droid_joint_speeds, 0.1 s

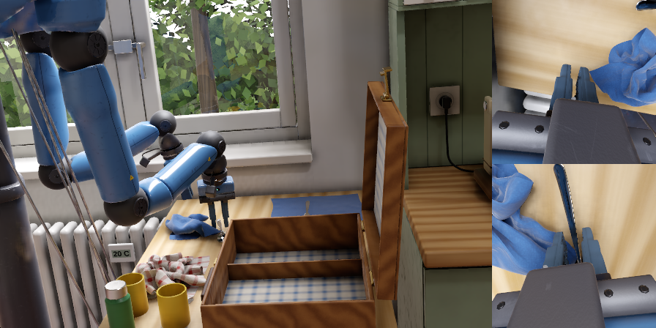R joints -28 3 103 3 -102 -41, 415 -22 27, 3 8 -100, 94 -34 0, 22. L joints -10 -10 123 0 -102 -23, 396 161 64, 18 -3 -98, -54 -84 -7, 10. Torso joints 715. Base. Camera -185 -1514 659, 41 87 -28, 89 -45 -10

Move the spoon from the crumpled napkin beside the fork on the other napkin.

[0.00, 0.01, -0.07, 0.00, 0.06, 0.00, 0.76, 0.00, 0.00, 0.00, 0.00, 0.00, 0.00, 0.89, 0.000, 0.000, 0.000, 0.00]
